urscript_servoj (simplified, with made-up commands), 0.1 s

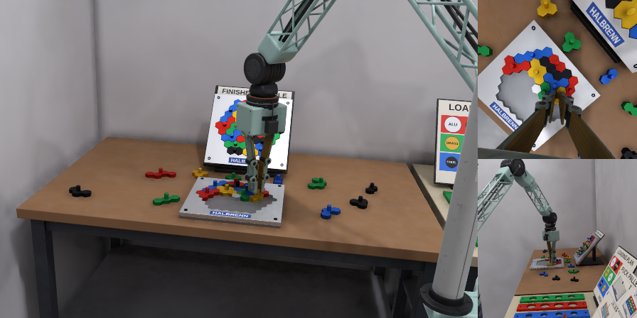R joints -49 41 102 0 37 10, 536 590 48, 0 0 -100, 63 -78 0, 11. Torso joints 94. Base. Camera -824 518 609, 94 9 -34, 11 -99 5
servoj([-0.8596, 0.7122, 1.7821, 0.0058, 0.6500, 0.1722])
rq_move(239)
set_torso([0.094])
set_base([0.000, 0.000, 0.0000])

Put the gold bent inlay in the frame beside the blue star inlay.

rq_move(225)
